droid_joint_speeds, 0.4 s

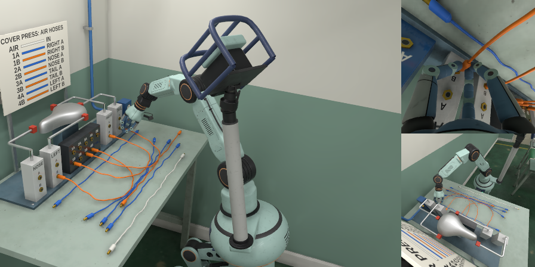R joints 30 25 81 36 44 -151, 604 -251 58, 49 9 -87, -17 99 0, 5, tips 0 -21 146, 8 3 150, 0 2 146. Torso joints 84. Base. Camera -206 1296 919, 23 -87 -44, -95 -30 10

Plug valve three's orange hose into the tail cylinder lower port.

[-0.01, 0.03, -0.06, -0.02, 0.02, 0.03, 0.81, 0.000, 0.006, -0.004, 0.000, -0.001, -0.008, 0.005, -0.003, -0.006, 0.000, 0.001, 0.000, 0.002]
